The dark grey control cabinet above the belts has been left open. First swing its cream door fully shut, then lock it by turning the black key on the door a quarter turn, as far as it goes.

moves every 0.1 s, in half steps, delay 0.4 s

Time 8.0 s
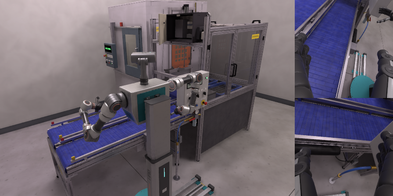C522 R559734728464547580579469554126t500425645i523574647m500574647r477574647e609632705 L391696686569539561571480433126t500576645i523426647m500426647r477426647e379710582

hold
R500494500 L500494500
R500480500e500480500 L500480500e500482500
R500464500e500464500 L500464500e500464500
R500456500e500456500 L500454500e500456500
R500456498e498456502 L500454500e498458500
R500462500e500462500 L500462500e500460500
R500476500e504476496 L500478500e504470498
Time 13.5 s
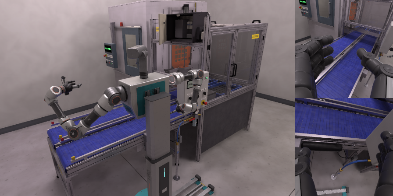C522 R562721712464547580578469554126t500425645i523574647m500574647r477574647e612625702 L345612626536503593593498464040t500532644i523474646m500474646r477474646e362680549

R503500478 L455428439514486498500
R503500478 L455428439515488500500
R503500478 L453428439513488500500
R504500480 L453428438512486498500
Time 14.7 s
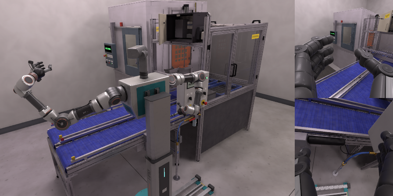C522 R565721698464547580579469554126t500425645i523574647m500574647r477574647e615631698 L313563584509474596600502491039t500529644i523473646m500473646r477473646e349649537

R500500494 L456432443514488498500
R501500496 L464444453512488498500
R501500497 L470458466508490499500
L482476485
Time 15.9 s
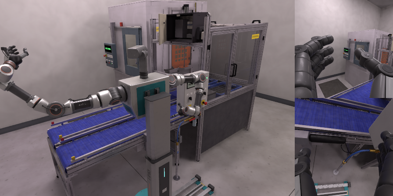C522 R565721695464547580579469554126t500425645i523574647m500574647r477574647e615632696 L295536561493458590600500508039t500529644i523473646m500473646r477473646e350624524

B500481476
L510496509 B501475468
B502470461
B502464454
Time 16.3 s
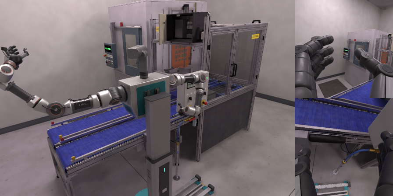C522 R567721694465547581579469552126t500425645i523574647m500574647r477574647e620633695 L295536563494458590600500506039t500529644i523473646m500473646r477473646e351624529

B504458448
B507452442
B510448436
B513444432
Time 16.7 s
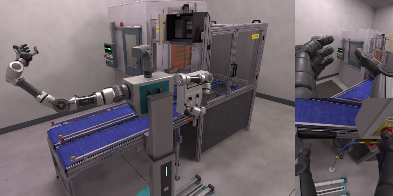C522 R587721693473547584584469544126t500425645i523574647m500574647r477574647e641633687 L303536593504458591600500496039t500529644i523473646m500473646r477473646e354624554

B517440428
B522437425
B526437422
L503498500 B531437421
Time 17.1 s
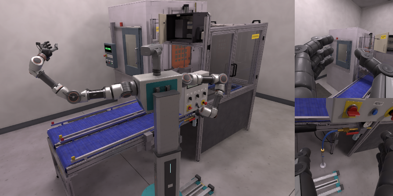C522 R620721689489547588591469528126t500425645i523574647m500574647r477574647e673633674 L322536643521458588597500477039t500529644i523473646m500473646r477473646e366624598

B535438421
B538441421
B541445421
B543449423
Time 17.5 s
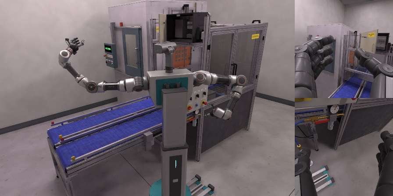C522 R659721683510547588595469506126t500425645i523574647m500574647r477574647e707633656 L359536706541458581589500455039t500529644i523473646m500473646r477473646e391624654

B544453427
B543459430
B542465434
B540470439
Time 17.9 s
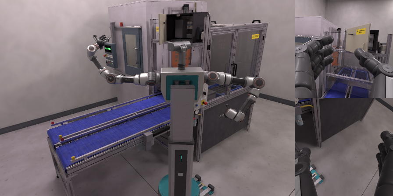C522 R694721673531547583594469483126t500425645i523574647m500574647r477574647e732633636 L408536769559458569576500435039t500529644i523473646m500473646r477473646e425624710

B537475445
B533480451
B528484458
B524488465
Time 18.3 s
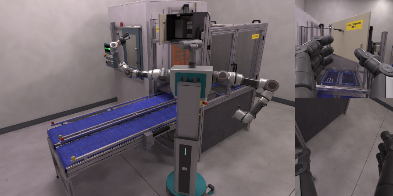C522 R717721662547547574588469463126t500425645i523574647m500574647r477574647e746633618 L458536816572458555561500420039t500529644i523473646m500473646r477473646e460624754

B519491473
B513494481
B508497489
hold
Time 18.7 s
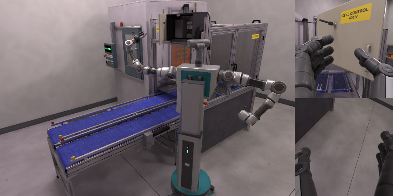C522 R728721654558547567582469451126t500425645i523574647m500574647r477574647e750633608 L494536844579458544549500413039t500529644i523473646m500473646r477473646e485624780

hold
hold
hold
hold
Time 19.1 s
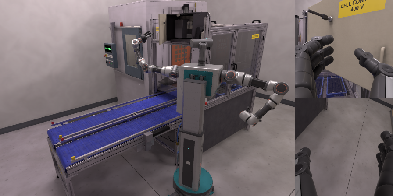C522 R731721651561547564579469447126t500425645i523574647m500574647r477574647e751633605 L507536852582458540544500410039t500529644i523473646m500473646r477473646e493624788

hold
hold
hold
hold
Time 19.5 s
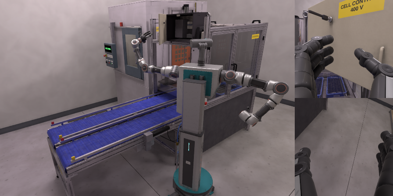C522 R730721651561547564579469447126t500425645i523574647m500574647r477574647e751633605 L505536851581458540544500410039t500529644i523473646m500473646r477473646e492624787

L515500517500502500500
L534500536
L543500543500502502500
L545498539500504502500
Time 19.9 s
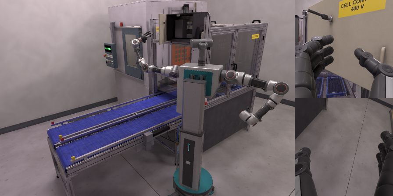C522 R731721651561547564579469447126t500425645i523574647m500574647r477574647e751633605 L506536852581458540544500410039t500529644i523473646m500473646r477473646e492624787

L540498535500504500500e469450456
L536502535e464434443
L540502537498502500500
L546500533498504500500
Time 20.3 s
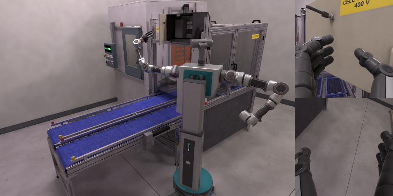C522 R731721651561547564579469447126t500425645i523574647m500574647r477574647e751633605 L513536859583459538542500409039t500529644i523473646m500473646r477473646e491620785

L552500532498504500500
L548500525500504500500
L543502515
L540500501498500502500
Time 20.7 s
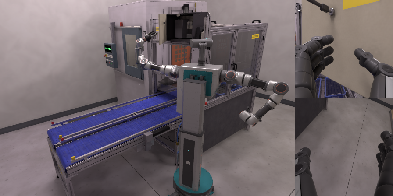C522 R730721651561547564579469447126t500425645i523574647m500574647r477574647e751633605 L522536866584460536539500408039t500529644i523473646m500473646r477473646e487607777

L545498489498496504500t500501501
L553498486498492504500e496530506
L563498486498490504500e497532508
L571498491498490506500e500518504
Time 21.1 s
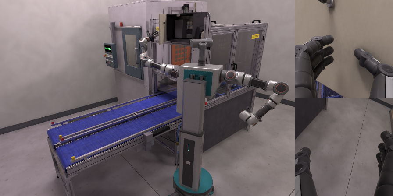C522 R731721651561547564579469447126t500425645i523574647m500574647r477574647e751633605 L532536871585460534537500407039t500529644i523473646m500473646r477473646e488604778

L575500493498490506500e498500498
L573500495498488506500e498486494
L570498497498488506500e500476494
L566500503498490506500e506474500
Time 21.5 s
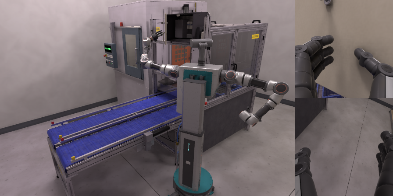C522 R731721651561547564579469447126t500425645i523574647m500574647r477574647e751633605 L545536868584463540542500409039t500529645i523473646m500473646r477473646e487609779

L562500508498490506500e508474503
L559502512496490506500e512474507
L555500514496492504500e513472509
L551500514498492504500e515474511
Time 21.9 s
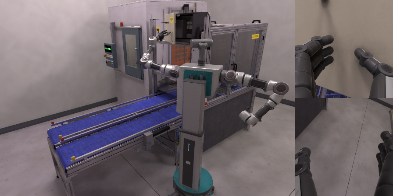C522 R731721651561547564579469447126t500425645i523574647m500574647r477574647e751633605 L561536868582468547550500413039t500530645i523473646m500473646r477473646e487605778

L549498511498492504500e517476513
L545500513498492504500e517478513
L539500515498494502500e517480513
L535500516498494502500e517482513
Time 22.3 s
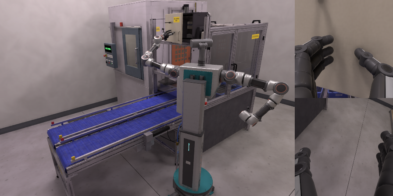C522 R731721651561547564579469447126t500425645i523574647m500574647r477574647e751633605 L573536870580472553555500417039t500530645i523473646m500473646r477473646e490598780

L533500516498494502500e517482513
L529500514498494502500e517480511
L525500512498496502500
L521500509500496502500
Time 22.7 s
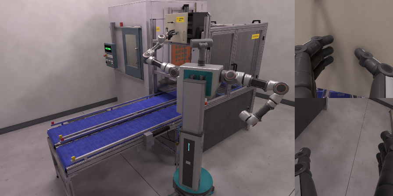C522 R731721651561547564579469447126t500425645i523574647m500574647r477574647e751633605 L583536873578475558560500420039t500530645i523473646m500473646r477473646e494594783

L517500509500496502500
L515500509498496502500
L511500509
L510500507
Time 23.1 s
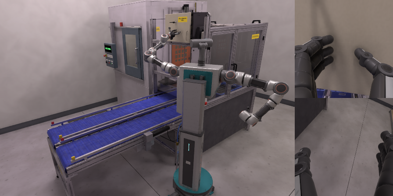C522 R731721651561547564579469447126t500425645i523574647m500574647r477574647e751633605 L589536877576477561563500422039t500530645i523473646m500473646r477473646e498590785

L510500505500498502500
L510500505
L508500505
L508500507500498500500
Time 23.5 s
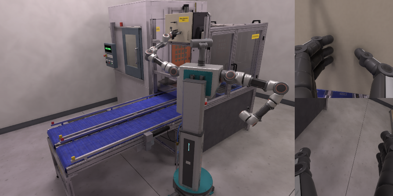C522 R731721651561547564579469447126t500425645i523574647m500574647r477574647e751633605 L592536879575479563564500424039t500530645i523473646m500473646r477473646e500588786

hold
hold
hold
L496500504500500502500
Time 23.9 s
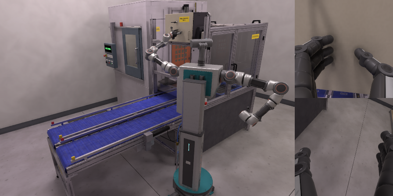C522 R730721651561547564579469447126t500425645i523574647m500574647r477574647e751633605 L593536879574479564565500424039t500530645i523473646m500473646r477473646e501586786

L480498501500500504500
L454496495500500506500
L429488489499500508500
L419478488499500510500
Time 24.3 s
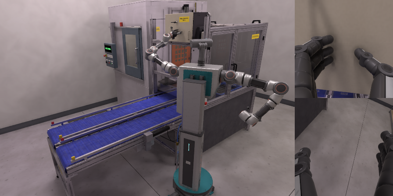C522 R731721651561547564579469447126t500425645i523574647m500574647r477574647e751633605 L593536879574480564565501424039t500530645i523473646m500473646r477472646e500586786

L418468492499502512500
L432458497499502514500
L448450502501500514500
L464440504501500512500
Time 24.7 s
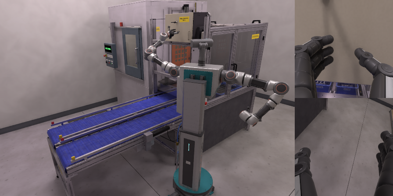C522 R731721651561547564579469447126t500425645i523574647m500574647r477574647e751633605 L580533878575484564565504424039t500530645i523473646m500473646r477472646e496585780

L474436500499500510500
L482436497499500508500
L488438497500500506500
L496450498500500506500
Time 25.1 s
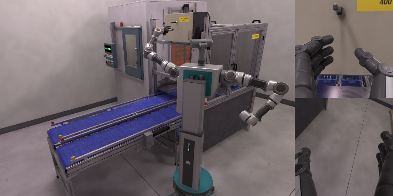C522 R731721651561547564579469447126t500425645i523574647m500574647r477574647e751633605 L567523878577491563563511423039t500530645i523473646m500473646r477472646e499577777

L502464498
L502482500
L500496502502500500500
hold
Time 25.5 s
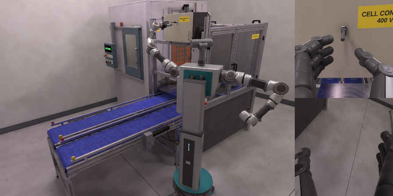C522 R731721651561547564579469447126t500425645i523574647m500574647r477574647e751633605 L564511877578496562562514423039t500530645i523473646m500473646r477472646e505569777

L496500500
hold
hold
L515500511t500495500i500505500m500505500r500505500
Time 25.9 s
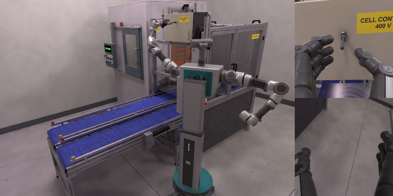C522 R731721651561547564579469447126t500425645i523574647m500574647r477574647e751633605 L564507877578496562562515423039t500530645i523473646m500473646r477472646e509566778

L528500524
L538502531t500495500
L540502533t500495500i500505500m500505500r500505500
L538502531t500495500i500504500m500504500r500504500
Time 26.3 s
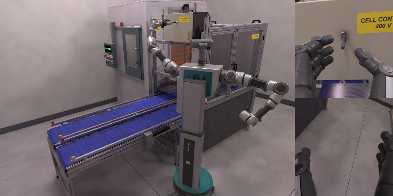C522 R731721651561547564579469447126t500425645i523574647m500574647r477574647e751633605 L565507877578496562562515423038t500529645i523473646m500473646r477473646e510565779

L538500529t500495500i500505500m500505500r500504500
L531498522t500495500i500505500m500505500r500505500
L525500518498498500500t500495500i500505500m500505500
L515500509t500495500i500505500m500505500r500505500
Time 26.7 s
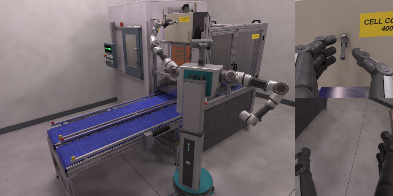C522 R731721651561547564579469447126t500425645i523574647m500574647r477574647e751633605 L574508884578496562562515423026t500523645i523479646m500479646r477479646e517564784

L508500503t500495500i500505500m500505500r500505500
L504500498t500495500i500505500m500499500r500505500
L504500498t500495500i500505500m500499500r500505500
Lt500495500i500505500r500505500
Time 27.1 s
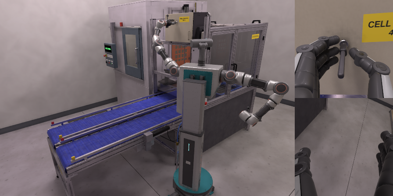C522 R731721651561547564579469447126t500425645i523574647m500574647r477574647e751633605 L579508888578497563562514423016t500518645i523485646m500484647r477484646e523563787

L506500498t500499500i500505500r500505500
Lt500501500i500505500r500505500
Li500504500r500505500
L502500500t500491496i500503498m500506498r500503498
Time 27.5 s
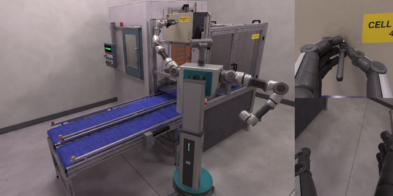C522 R731721651561547564579469447126t500425645i523574647m500574647r477574647e751633605 L580508888578497563562514423012t500513645i523490647m500483647r477490647e523563787

Lt500483492i500506496m500510496r500506496
Lt500479490i500507496m500513496r500507496
Lt500482491m500514495
Li500504498m500516494
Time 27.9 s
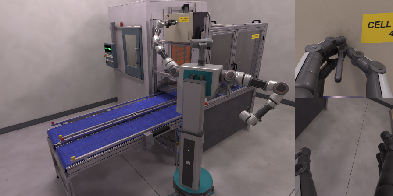C522 R731721651561547564579469447126t500425645i523574647m500574647r477574647e751633605 L580508888578497563563514423012t500512645i523495646m500482647r477495646e523563787

L500500504492502493500t500483491i500503499m500518494r500503499
L502498504483502485500t500482490i500503499m500519493
L504498504470500476500r500502499
L502498504458502467500
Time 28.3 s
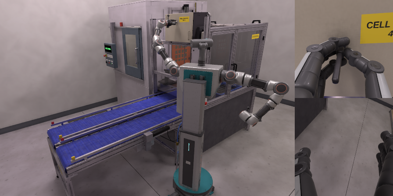C522 R731721651561547564579469447126t500425645i523574647m500574647r477574647e751633605 L581508888578497563563514423008t500507643i523502642m500481647r477501643e523563787

L502498506445504454500
L502498506433504447500
L500498506426504443500
L501498508422504438500
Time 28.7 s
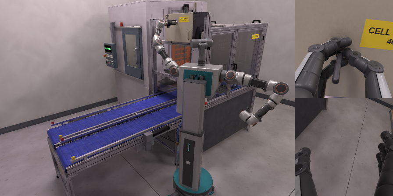C522 R731721651561547564579469447126t500425645i523574647m500574647r477574647e751633605 L581507888578497563562487422008t500506643i523505641m500481647r477503642e523562786

L501500508422502438500
L502502506426502443500
L502502506435504449500
L504504506445504454500t500483491m500521493
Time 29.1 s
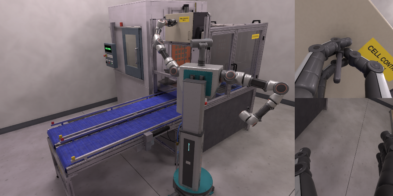C522 R731721651561547564579469447126t500425645i523574647m500574647r477574647e751633605 L581506888578497562540426445008t500506643i523505641m500481647r477504642e525559785

L504504506454502463500
L506504506462502469500
L506504504468502476500
L506504504475502480500
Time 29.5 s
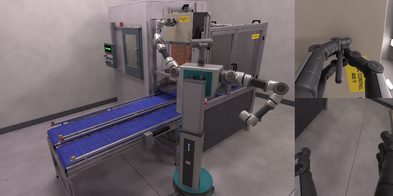C522 R731721651561547564579469447126t500425645i523574647m500574647r477574647e751633605 L580506889578496562504401489008t500506643i523505641m500481647r477504642e527558784

L506504504487500489500
hold
L508504505498500500500
hold
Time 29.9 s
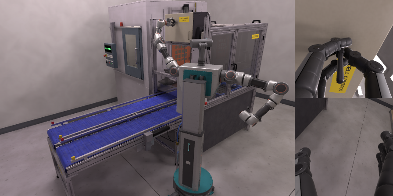C522 R731721651561547564579469447126t500425645i523574647m500574647r477574647e751633605 L580506889578496562484402514008t500506643i523505641m500480647r477504642e528557784

hold
L506506504t500487494m500517494
L506508502t500496498m500506498
L506510502t500501500i500499500m500499500r500499500
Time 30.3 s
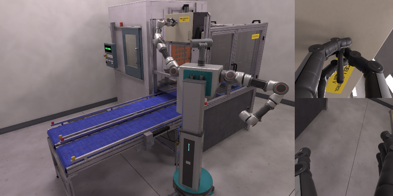C522 R730721651561547564579469447126t500425645i523574647m500574647r477574647e751633605 L580506889578497562483403516009t500506643i523505641m500480647r477504642e528556784

L506510502i500498500m500498500r500498500
Lt500500499i500497500m500497500r500497500
L502508502t500500499i500497500m500497500r500497500
Lt500504499i500491502m500495500r500491502
L496506500t500512500i500480504m500491500r500483504
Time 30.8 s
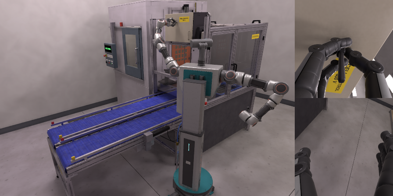C522 R731721651561547564579469447126t500425645i523574647m500574647r477574647e751633605 L580506889578496562483403516012t500510644i523504641m500480647r477503641e527557783

L490504495t500519500i500481504m500487500r500480504
L485500489t500526499i500479503m500484499r500479503
L471498478t500521500i500479502m500483499r500477502
L458500469t500518500i500478502m500482499r500475501
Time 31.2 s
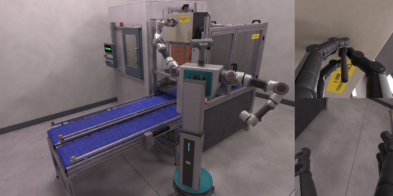C522 R731721651561547564579469447126t500425645i523574647m500574647r477574647e751633605 L580507889578497562483403516020t500514644i523498642m500476648r477497642e525557782

L443500458506500500500t500516501i500476501m500482500r500476501
L433500451512500499500t500513501i500480500r500482500
L425502447518500499500t500509500m500494499
L424502447524500500500m500500499r500495499
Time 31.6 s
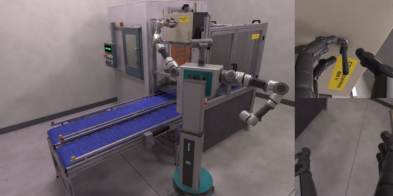C522 R731721651561547564579469447126t500425645i523574647m500574647r477574647e751633605 L575508886578497562483403516062t500537644i523473646m500458647r477472647e520557778

L429502451526500500500m500503500
L441502458526500500500m500504500
L460502469520500501500m500504500e461538483
L477502480514498501500m500503500e477524488
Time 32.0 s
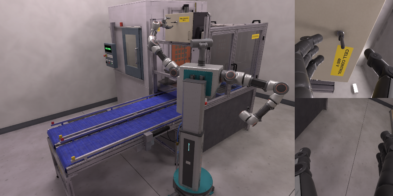C522 R731721651561547564579469447126t500425645i523574647m500574647r477574647e751633605 L560507875577489562482402505090t500551645i523451647m500444647r477451647e503565769

L491500491e488514495
L500500498502500500500e498504500
hold
hold
